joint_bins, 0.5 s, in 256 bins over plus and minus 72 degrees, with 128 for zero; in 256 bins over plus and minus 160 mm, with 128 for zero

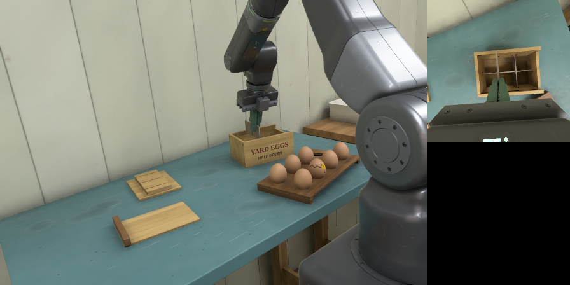R joints 15 47 78 0 36 1, 638 -228 111, 30 -9 -95, -28 -96 0, 2. Torso joints 515. Base. Camera -143 460 405, 79 -53 -30, -59 -80 -11

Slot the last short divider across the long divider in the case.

128 136 130 128 118 128 0 128 128 128 128
